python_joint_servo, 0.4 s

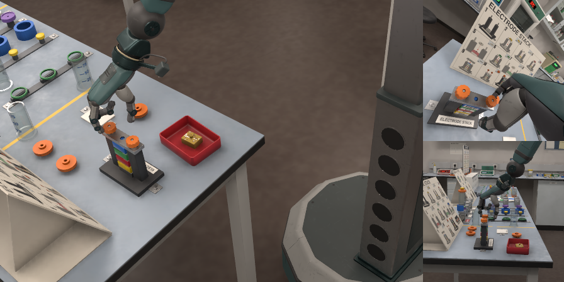R joints -70 80 70 -7 0, 273 631 987, 0 0 -100, 34 94 0, 33, tips 15 14 125, 15 80 125, 7 44 74. Torso joints 980. Base. Camera -611 1089 1826, 56 -45 -69, -70 -71 -10
arm.servo_j([-1.222, 1.402, 1.214, -0.123, 0.001])
arm.gripper.move(0.033)
arm.move_thumb(0.015, 0.014, 0.125)
arm.move_index(0.015, 0.080, 0.125)
arm.move_middle(0.007, 0.044, 0.074)
torso.move(0.980)
base.move(0.000, 0.000, 0.000)

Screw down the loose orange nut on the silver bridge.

arm.servo_j([-1.231, 1.429, 1.154, -0.097, -0.152])
arm.gripper.move(0.027)
arm.move_thumb(0.015, 0.020, 0.125)
arm.move_index(0.016, 0.080, 0.125)
